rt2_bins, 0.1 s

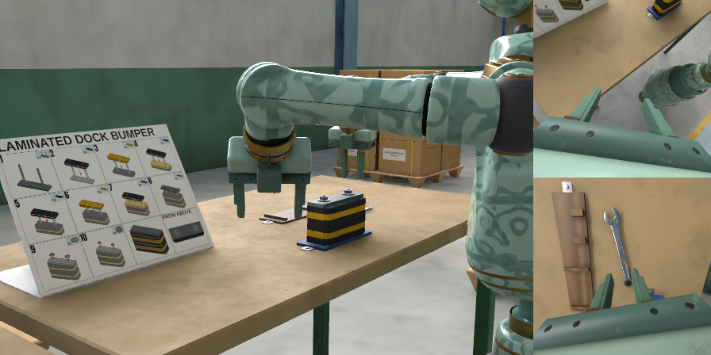R 481 -260 120, 0 -14 -99, -100 3 0, 31. L 374 495 193, 23 -52 -82, -91 -41 -1, 72. Base. Camera -14 1343 403, 41 -89 -17, -91 -42 0

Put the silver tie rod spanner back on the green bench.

0 128 129 129 128 128 128 184 128 128 128 128 128 128 87 128 128 128
